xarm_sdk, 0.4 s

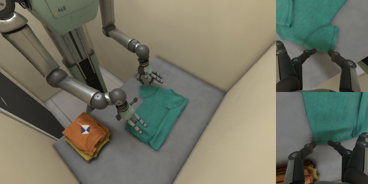R 513 -94 66, 17 5 -98, 98 8 18, 31, tips 0 -25 145, 23 100 132, 0 23 146, -23 103 129. L 408 181 79, 20 -4 -98, -73 -67 -13, 30, tips 0 25 144, 23 -101 130, 0 -23 146, -23 -103 129. Base. Camera 757 -273 785, -39 41 -82, 74 67 -2
right.set_servo_cartesian([513.1, -94.5, 66.4, 169.9, -1.9, 95.2])
right.set_gripper_position(206)
right.move_thumb(0.0, -25.0, 145.4)
right.move_index(23.0, 99.8, 131.7)
right.move_middle(0.0, 23.4, 146.5)
right.move_ring(-23.0, 102.5, 128.9)
left.set_servo_cartesian([407.6, 180.8, 78.9, -172.7, -9.3, -48.9])
left.set_gripper_position(204)
left.move_thumb(0.0, 24.9, 144.4)
left.move_index(23.0, -101.3, 130.4)
left.move_middle(0.0, -23.0, 146.4)
left.move_ring(-23.0, -102.8, 128.8)
base.move(0.0, 0.0, 0.0)

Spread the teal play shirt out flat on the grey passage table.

right.set_servo_cartesian([510.0, -92.7, 57.6, 172.2, -1.4, 96.4])
right.set_gripper_position(205)
right.move_thumb(0.0, -24.9, 145.5)
right.move_index(23.0, 102.9, 128.6)
right.move_middle(0.0, 23.7, 146.6)
right.move_ring(-23.0, 102.7, 128.7)
left.set_servo_cartesian([390.0, 174.2, 60.8, -174.8, -6.7, -51.8])
left.set_gripper_position(209)
left.move_thumb(0.0, 25.3, 144.4)
left.move_index(23.0, -102.8, 129.2)
left.move_middle(0.0, -23.4, 146.5)
left.move_ring(-23.0, -102.8, 128.6)
base.move(0.2, 0.0, 0.0)
